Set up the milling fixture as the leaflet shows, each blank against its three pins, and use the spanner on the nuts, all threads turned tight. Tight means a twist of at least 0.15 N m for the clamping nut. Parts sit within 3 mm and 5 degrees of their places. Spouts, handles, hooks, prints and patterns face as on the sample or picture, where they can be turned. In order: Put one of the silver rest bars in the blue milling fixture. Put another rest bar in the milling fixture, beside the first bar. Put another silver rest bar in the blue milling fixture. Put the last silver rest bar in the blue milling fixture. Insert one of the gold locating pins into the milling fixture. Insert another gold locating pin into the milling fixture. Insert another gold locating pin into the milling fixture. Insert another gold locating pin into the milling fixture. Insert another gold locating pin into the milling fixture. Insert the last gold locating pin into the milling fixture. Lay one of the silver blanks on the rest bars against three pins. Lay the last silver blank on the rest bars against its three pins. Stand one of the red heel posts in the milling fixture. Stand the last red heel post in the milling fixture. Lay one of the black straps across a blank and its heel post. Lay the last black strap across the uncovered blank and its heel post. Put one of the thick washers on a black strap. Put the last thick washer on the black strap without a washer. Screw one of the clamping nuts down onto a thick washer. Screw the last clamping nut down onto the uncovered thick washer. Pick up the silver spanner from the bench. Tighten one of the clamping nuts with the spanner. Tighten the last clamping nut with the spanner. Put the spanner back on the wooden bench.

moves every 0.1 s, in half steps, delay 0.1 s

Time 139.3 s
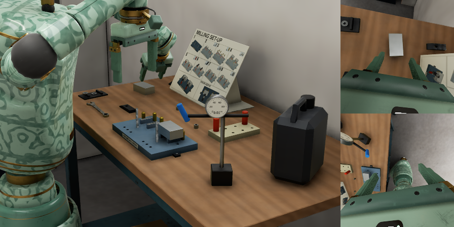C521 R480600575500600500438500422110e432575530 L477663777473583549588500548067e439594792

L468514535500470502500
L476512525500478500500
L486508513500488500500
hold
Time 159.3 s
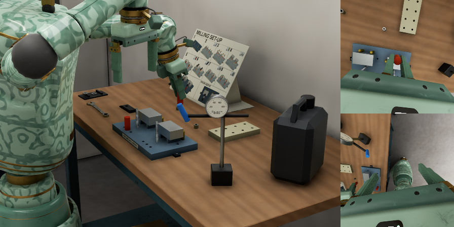C521 R480600575499600500438500422110e432575530 L504642661527595513547499412018e486601726

L404506443500496500500e498472437
L410522442500496502500e497488431
L431552448
L456576460500498502500
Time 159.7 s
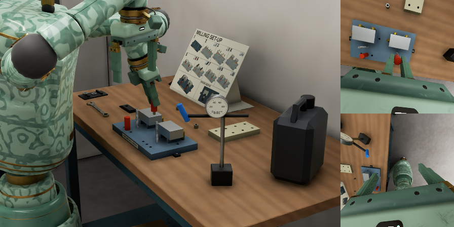C521 R480600575499600500438500422110e432575530 L485645649527595514550499413018e486595714

L479576477500498500500
L494564489498498500500
L499546496498498500500e496548499
L500532500
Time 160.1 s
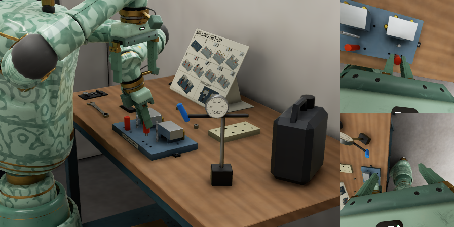C521 R480600575500600500438500422110e432576530 L482660644526596514551499414018e485605707

L498514500
L498504500
hold
hold
L498504502
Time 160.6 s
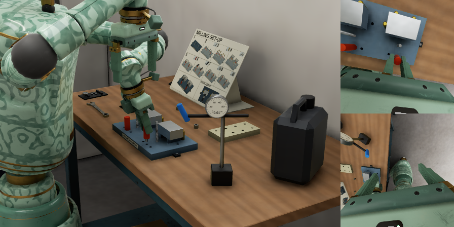C521 R480600575500600500438500422110e432575530 L482663644526596514551499414018e485610707

L499510504
L499512504
L498510502
L498508500
